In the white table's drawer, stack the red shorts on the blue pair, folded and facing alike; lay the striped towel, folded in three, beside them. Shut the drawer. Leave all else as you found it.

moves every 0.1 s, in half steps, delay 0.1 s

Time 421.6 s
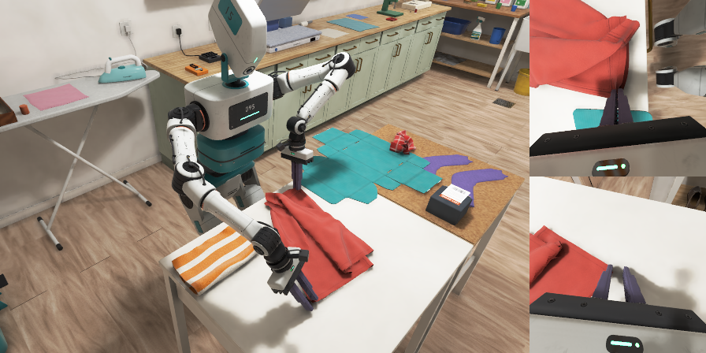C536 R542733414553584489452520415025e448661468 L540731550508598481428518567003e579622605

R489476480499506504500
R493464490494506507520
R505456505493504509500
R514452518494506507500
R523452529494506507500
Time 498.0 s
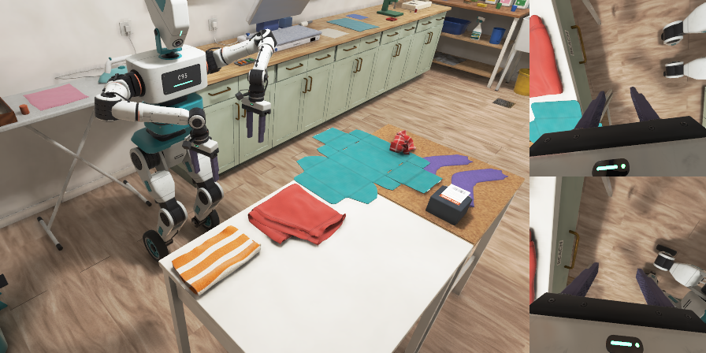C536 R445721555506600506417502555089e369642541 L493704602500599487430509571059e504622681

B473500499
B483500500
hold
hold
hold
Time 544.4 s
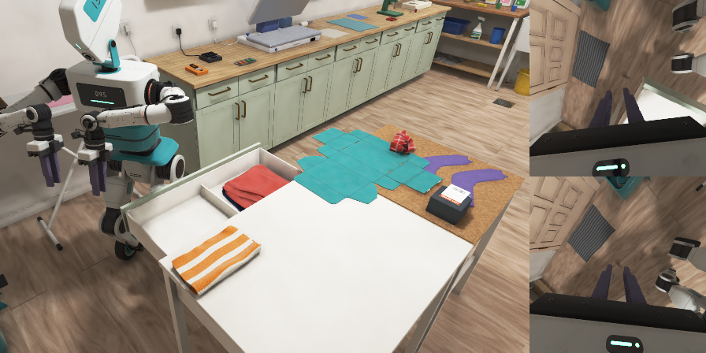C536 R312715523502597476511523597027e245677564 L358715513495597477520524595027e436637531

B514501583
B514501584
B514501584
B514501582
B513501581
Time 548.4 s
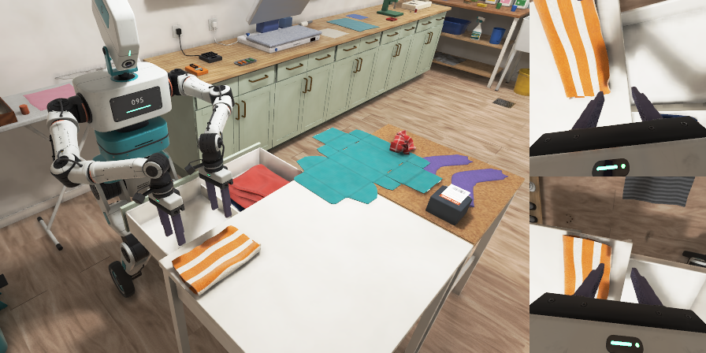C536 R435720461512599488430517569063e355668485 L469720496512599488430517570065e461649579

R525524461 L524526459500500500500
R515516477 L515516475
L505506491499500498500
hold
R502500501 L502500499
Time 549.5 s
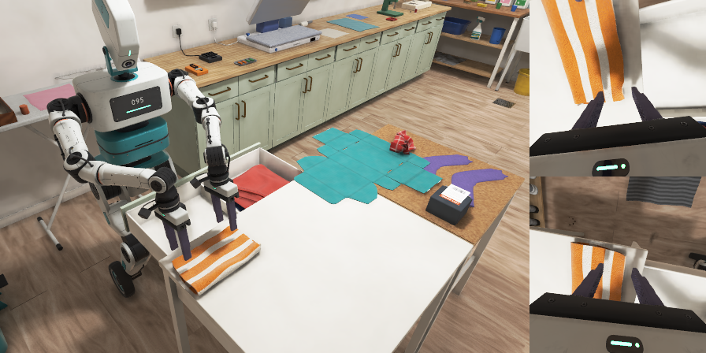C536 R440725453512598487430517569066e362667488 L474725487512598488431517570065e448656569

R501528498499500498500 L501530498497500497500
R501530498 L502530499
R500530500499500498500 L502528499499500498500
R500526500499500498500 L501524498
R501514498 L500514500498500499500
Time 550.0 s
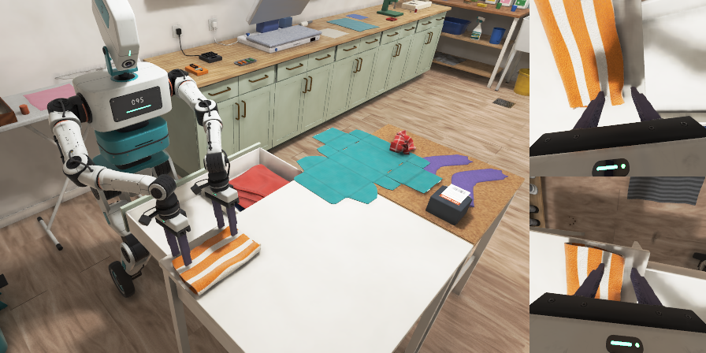C536 R440732453514598487431519570062e360671488 L474732487514598486431520569062e449659570

R502504501498500499497
R501500502500500500497
L501500498500500500497
L501500498500500500497
L498500499500500500497
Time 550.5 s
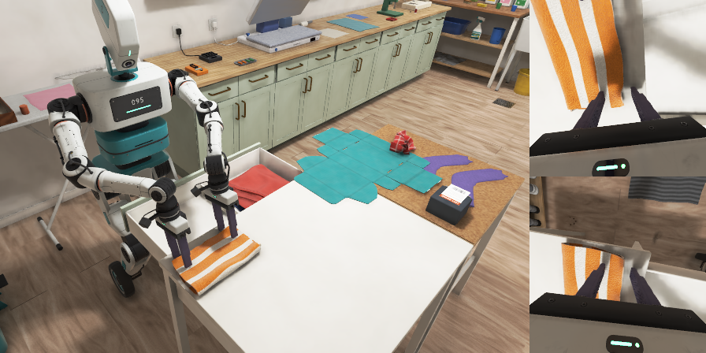C536 R440734453515598486431520570059e359673488 L474734487515598485431521569062e450660570

hold
hold
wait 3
R501502498498500499500 L502504501
R499506498 L502506501
R499508498 L500508500
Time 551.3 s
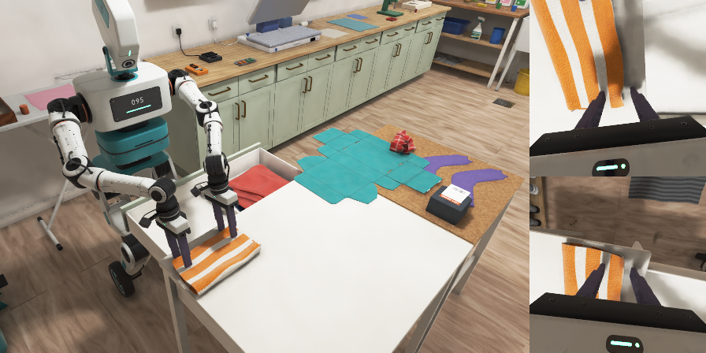C536 R440734453515598485431521569059e359673488 L474734487515598485431521569059e450660570

R500508500 L498508499
L500510500
R500508500500500500493 L500510500500500500493
R502508499
R503508497498500499484 L501510498499500498484
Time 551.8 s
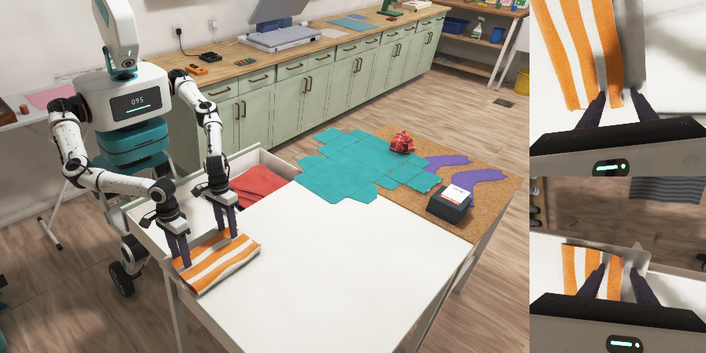C536 R440735453515598485431521569059e359673488 L474735487515598485431521569059e450660570

R506508493497500497500 L504510495497500497500
R507504491497500495491 L510508493495500496492
R509506490495500495500 L511508489495500495500
R508504492495500495490 L509508490495500495490
R509506490495502495490 L509508490495500495500
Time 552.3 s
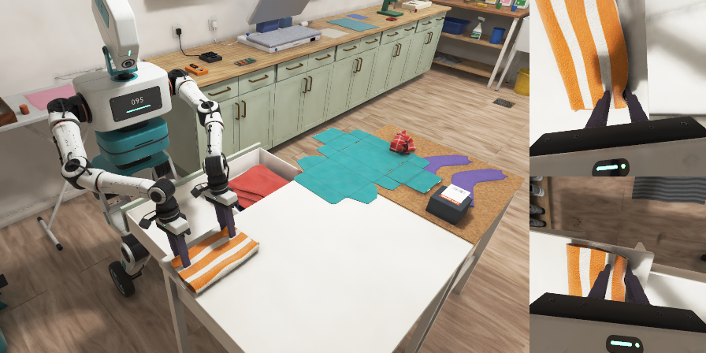C536 R441735452517597483432525569034e358674488 L475735486517597483432524569035e451661571

R507508491495502496490 L508508492495500495490
R507510491495500496490 L510508493495500495490
R507510491497500495493 L510510494497500497492
R507512491497500495500 L510510493495500496500
R505514491497500497495 L508510494497500497494
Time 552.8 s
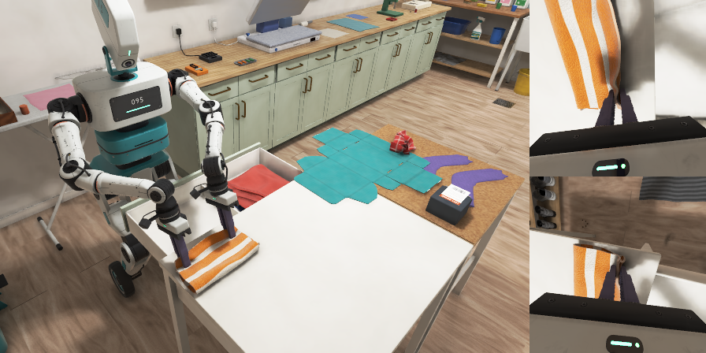C536 R443735450522595478433531568010e357675487 L477735484522595478433531567013e453660572

R505514491496500499495 L507510496499500498494
L507510498499500498495
R499514496 L506510500501500498495
L506512500502500501495
R499512496 L504510501
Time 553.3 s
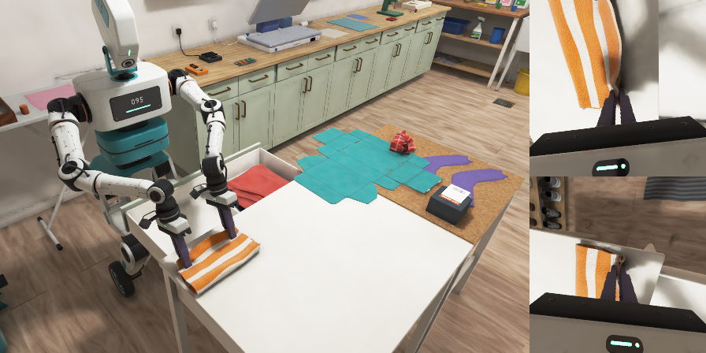C536 R444735449525594476434535567007e356675487 L478735483524594475434535566009e454660573

hold
L504512501
R499512496500500500500
L504510501
hold
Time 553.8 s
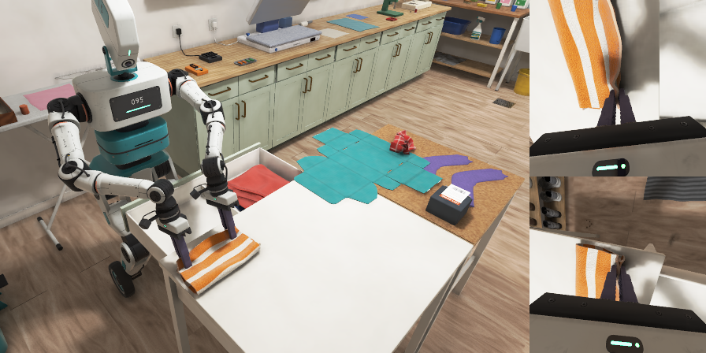C536 R444735449525594476434535567007e356675487 L478735482524594475434535567009e454661573

hold
R499500496 L504500501
R498490493499502502500 L504490501501498498500
R498480493498502501500 L504480501
R499472498 L501472502499500498500
R498466499498500499500 L499466504
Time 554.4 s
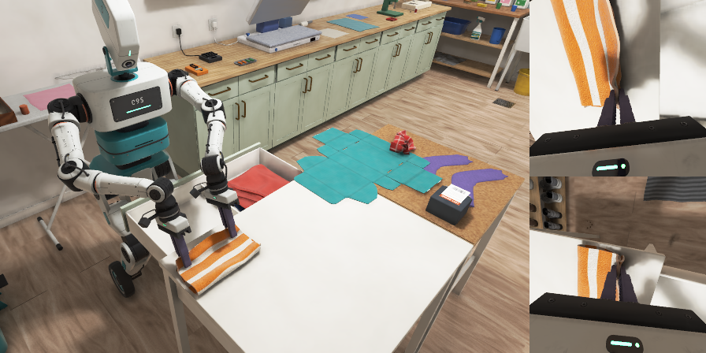C536 R444733448524594475434535567007e356674487 L479733483525594475434535566008e455659573

R498466501499500498500 L497466503
R495470503499500498500 L497470503
R495476505 L497476503499500498500
R497486503498500499500 L499486504
L499496502
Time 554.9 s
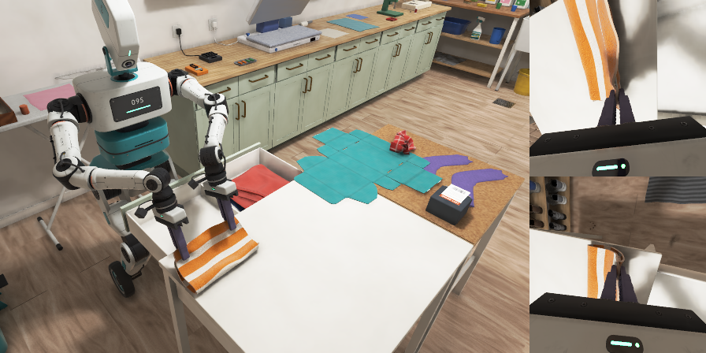C536 R443725449525593474435536566007e354671485 L478724483526593474435537566008e458654576

hold
hold
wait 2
R501498498
hold
L502500499
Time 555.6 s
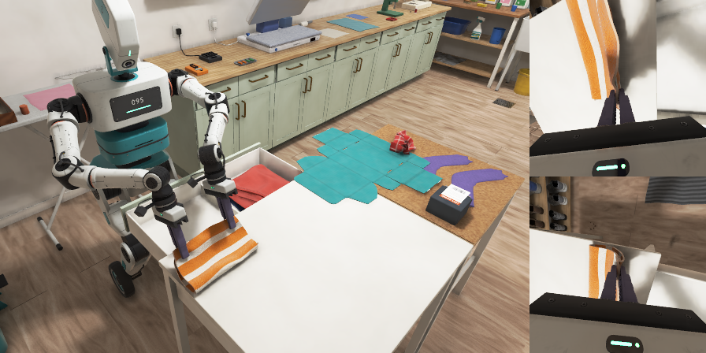C536 R443724449525593474435537566007e354671485 L478724484526593474435537566008e458654576

hold
L500500500
hold
hold
R499486504 L497484503
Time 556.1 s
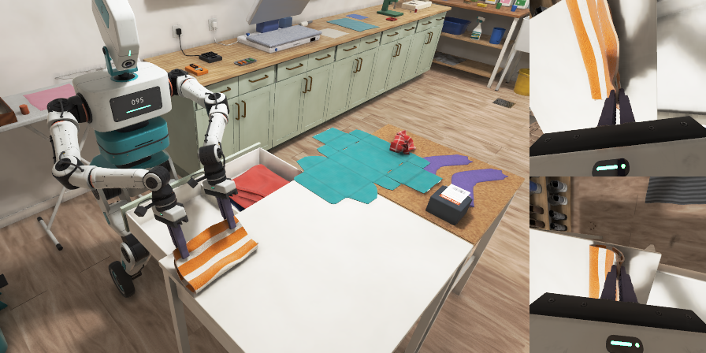C536 R443724449525593474435537566007e354671485 L478724483526593474435537566008e458654576

R496470507499500498500 L494470507498498499500
R493462510 L493462510
R490464512499500498500 L490464512499500498500e513470514
R490466514 L490466514e512468516
R489468518498500499500 L487466515498500499500
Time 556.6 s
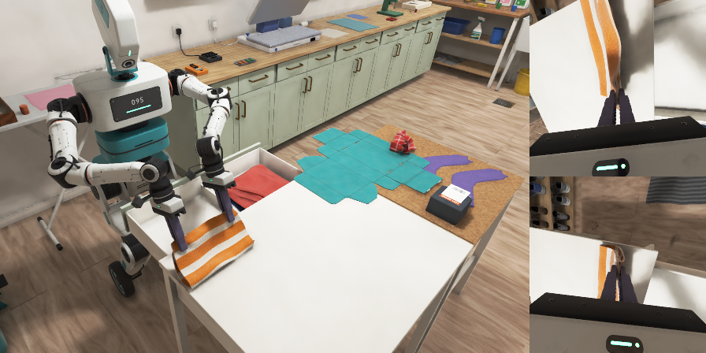C536 R442717451527592473435538566007e351669483 L476717486527592473435538565008e461649579

R490470522 L486468519
R487470523499500498500 L485472523
R488470528499500498500 L486472529
R486474534 L484472535499500498500
R487478540498500499500 L487476540
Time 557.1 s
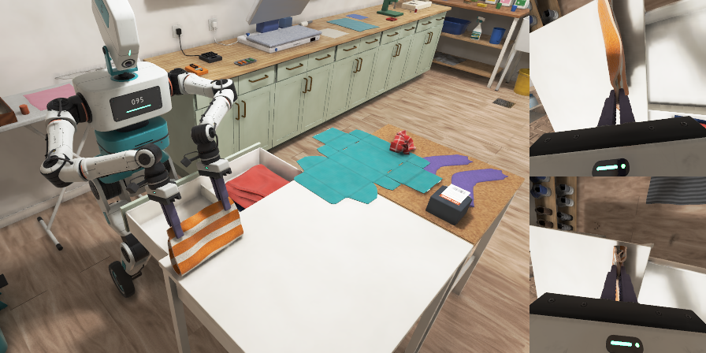C536 R439708457528592471436540565007e347667481 L473708491528592472435539565008e466642584

R486482544 L488482542
R486490544 L488490544
R485498546 L487498546e519484535
R488502549 L487502548
R490502551 L488500551
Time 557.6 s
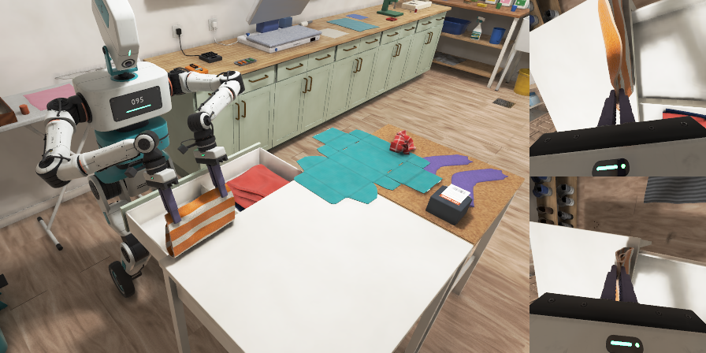C536 R435704469529591470436541565007e345667481 L469704503529591471435541565008e472638594

R489502553 L489502553
R489504553 L492504552
R492506550 L492506550
R491510547 L493510548
R491520547 L493520548
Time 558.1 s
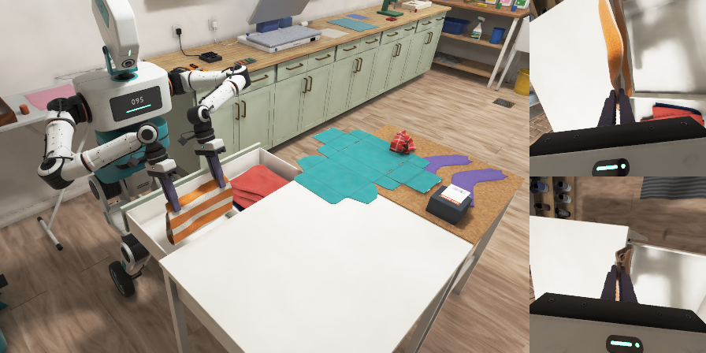C536 R432705483529591470436541565007e346669481 L466705517529591471435541565008e478636605

R493530546 L491530545
R494540542 L492540543
R493546540 L494546538e510510524
R495546532 L495548532
R497546524501500498500 L497546524
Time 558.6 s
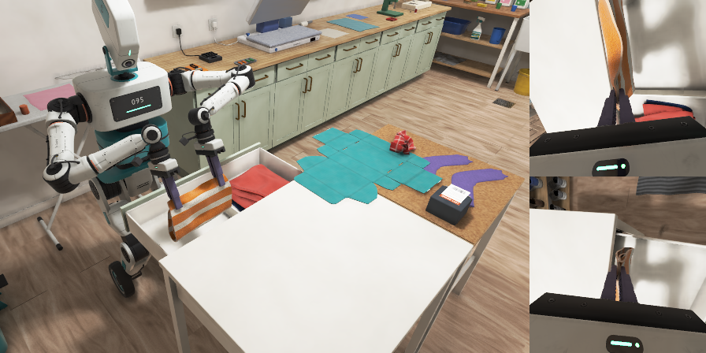C536 R431714495528591471436541565007e347674483 L465714529529591471435540565008e482639613

R500550516 L499550518499500498500
R499552512 L500552515
R499554512498500499500 L499554512
R499554510 L499556510498498499500
R497554510499500498500 L498554508
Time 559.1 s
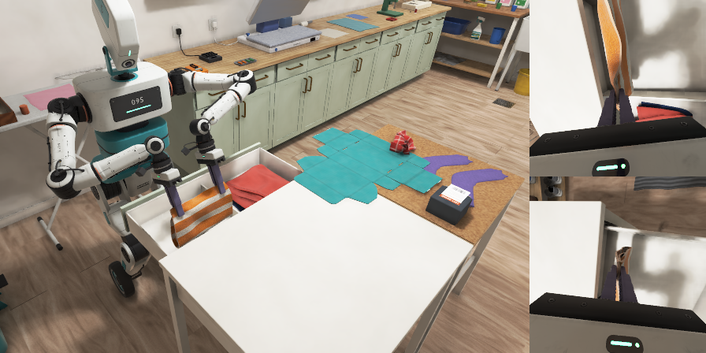C536 R430728500529591470436541565007e346682485 L464728534530591471436541565008e483646615

R496554507e486520504 L494554507
R494554507499500498500e486518504 L492552506499500498500
R492552506497500497500 L493552509497500497500
R490550507 L492550508
R489546511 L489546511
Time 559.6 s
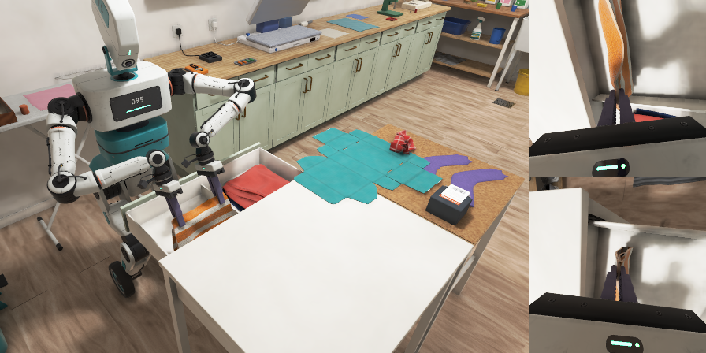C536 R429743502530590469437543564007e343688487 L463743536531590470436543563008e484654613

R486542515 L486542515e498518493
R482538520 L480538519e497520495
R477536523500500500500 L477534523500500500500e497524497
R474534526 L475534524502500501500
R475534524502500501500 L475534524501500502500
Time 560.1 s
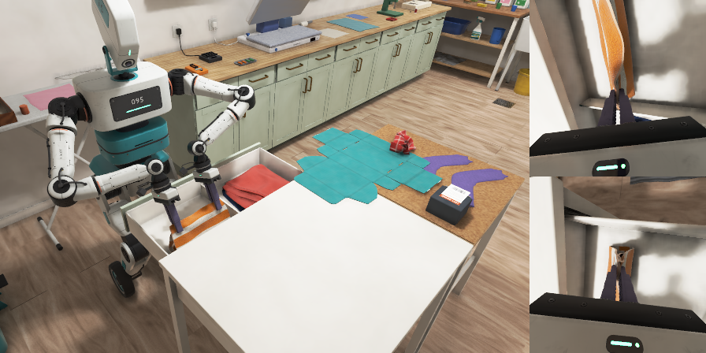C536 R424754507531590469437543564007e339694489 L458754541531590470436543563008e483661612

R475532524501500502500 L475530524501500502500
R475528524501500502500 L476530527501500502500
R475526524503500503500 L477528525503500503500
R475528522503500503500e487524511 L477528525503500503500
R477526523503500503500e486526513 L477526523503500503500
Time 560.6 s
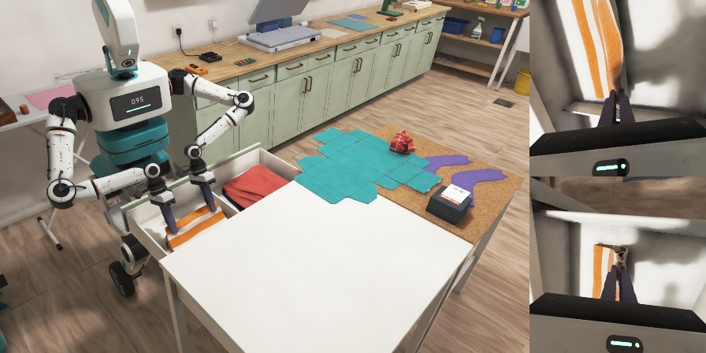C536 R417763514529591471436541565007e336699491 L452763548529591471435540564008e482667612

R477524523505500505500e489520511 L475524522505500505500
R477524523506500508500 L477522523508500508500
R477524523510500509500 L477524523510500509500
R478522521510500509500 L480522521510498509500
R486514513506500508500 L486514513
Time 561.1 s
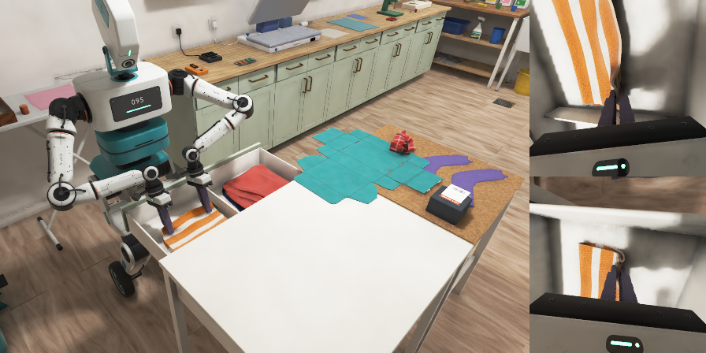C536 R411769520524594476434533567007e333704494 L445769554524594477433533567007e481671612

L495506505503500503500
L499504504501500502500e501494498
hold
hold
R498500501503500503521 L498500501503502503521
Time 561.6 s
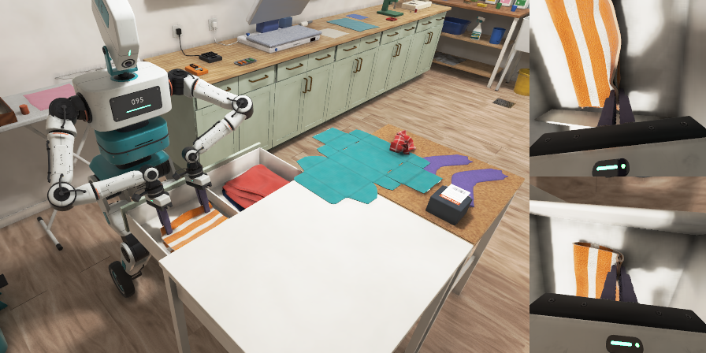C536 R410771522521595479433530568007e333704494 L444771556521595479432530567007e481671611

R498496501505500504500 L497498503505502505500
R498496501505500504500 L498498501505500505500
R500496500505500504500 L500498500505500505500
R500494500503500503500 L500496500
R498494501503500505500 L499494502503500503500
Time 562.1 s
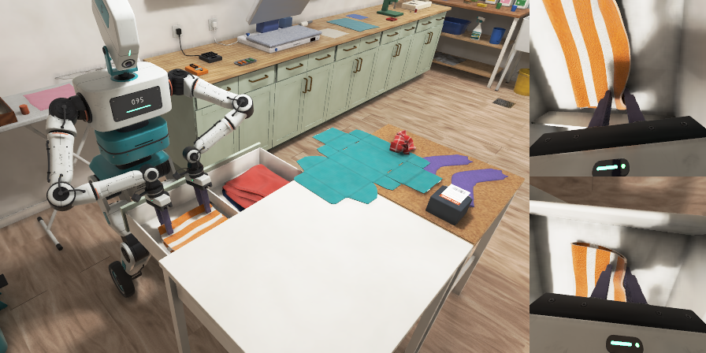C536 R409770522519597482432526569028e333703494 L443770556518597482432526569028e482670611

R491496510507500506500 L492494508507500506500
R485498517510500509500 L484496514510500509500
R480498521509500511500 L480498519509500511500
R477500523509500511500 L477500523509500511500
R477500523510500509500 L477500523509500511500
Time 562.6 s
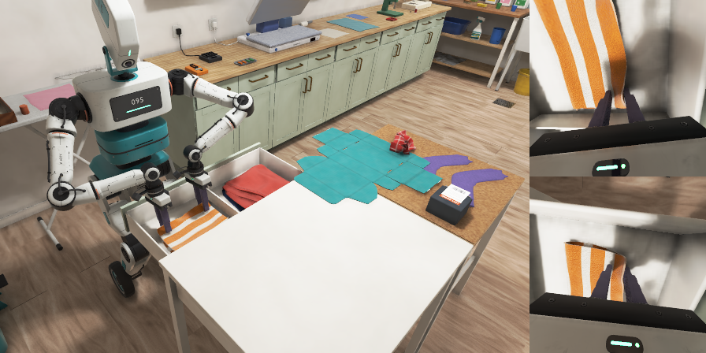C536 R406769525512599488431517570028e334703494 L440769559512599488431517570028e482669612

R478500521510500509500 L477500523510500509500
R480498519508500508500 L480498519508500508500
R483492516506500508500 L483494516507500506500
R489482511505498504500 L489482511
R495470505504496499500 L494468507
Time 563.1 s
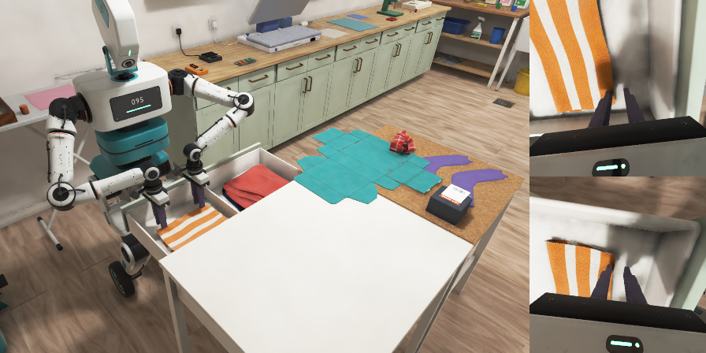C536 R401768531504600496430506571028e333704494 L435769565504600496430506571028e482669613

R499452498504494495500e493476481 L501452502e507466506
R502436492502490492500e491470475 L509438498499500498500
R504428485501490490500e489468474 L516428494495500495500
R505424476501490490500 L524424494495500495500
R507422469501490490500 L530420496495500495500
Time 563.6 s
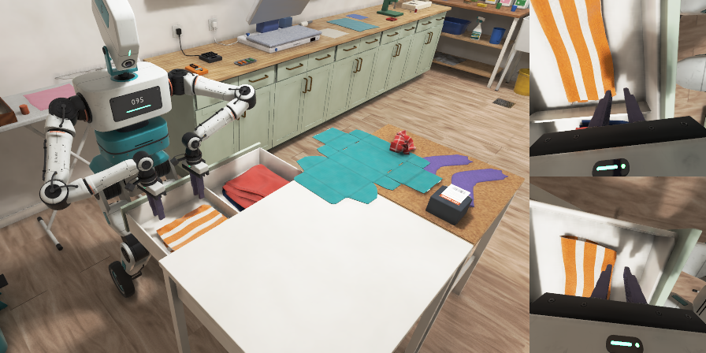C536 R400754529510599499425508566028e331698489 L436754565506600494430508571028e484660615

R506422464501490490500 L537422496493500494500
R504424462499492489500 L538424496493500494500
R505426460496494491500 L542428497495500495500
R505434460 L541434495495500495500e500458537
R506442462497500497500 L539442494497500495500
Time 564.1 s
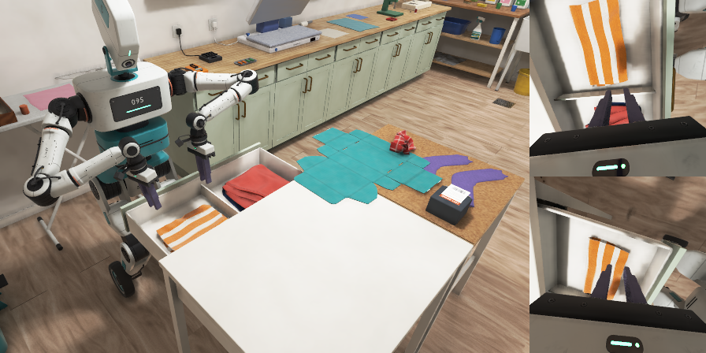C536 R402733520520598499422516560028e326688483 L446733564511599488431516570028e486648627

R507454469497500497500 L530452496497500495500
R504466478497500497500 L521466498
R501482488 L511482499
R501494496
L501500498
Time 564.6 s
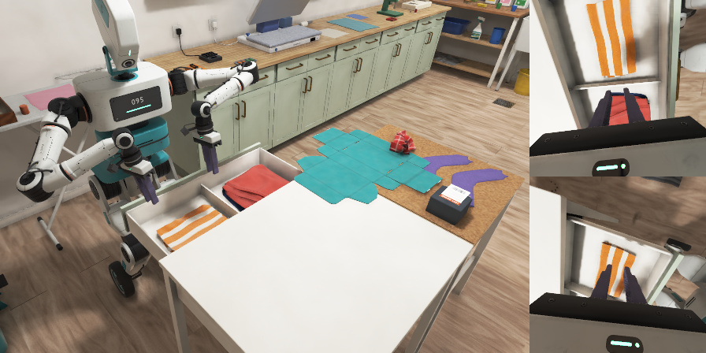C536 R403722513523597497422520559028e325682481 L453722563514598486431520570028e486642633

hold
B499500500
B491500500
B477500500
B462500500
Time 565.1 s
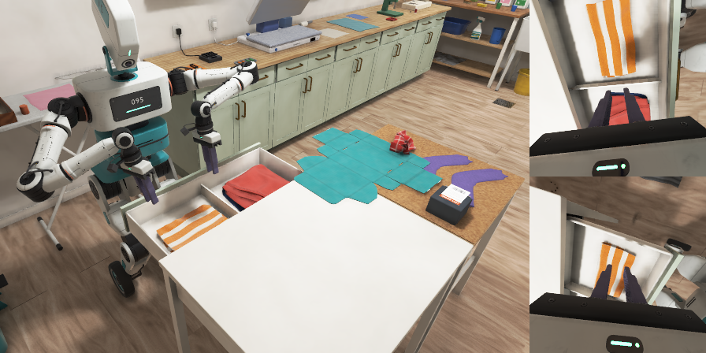C536 R402722513522597497422520559028e325682482 L452722563514598486431519570028e485642633

B451500500
B445500500
B446500501
B452500501
B463500500
